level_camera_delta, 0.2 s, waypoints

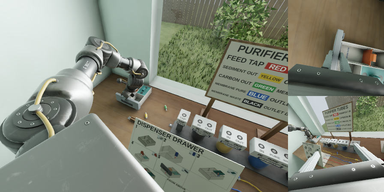R 579 277 -158, -10 35 93, 99 10 7, 110. L -129 649 630, -39 89 23, 51 0 86, 22. Base. Head 46 45. Camera 739, 0 71 70, 100 0 0

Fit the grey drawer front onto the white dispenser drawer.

R500500500 L500505500500500500478 B500500500
